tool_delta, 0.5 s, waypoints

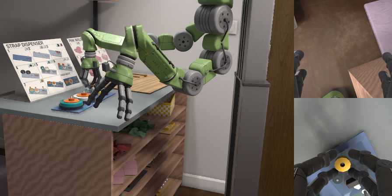R -290 398 1839, 0 100 1, 75 0 66, 17, tips 19 -17 146, 18 17 146, -18 17 146, -18 -17 146. L -119 316 1100, -33 91 -26, -75 -8 66, 126, tips 18 74 147, 18 -74 147, -18 -74 147, -18 74 147. Base. Camera 449, 1 24 97, 100 -3 0

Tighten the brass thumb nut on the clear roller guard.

R500500500501500450484t500510500i500493500m500493500r500509500 L500500500 B500501500
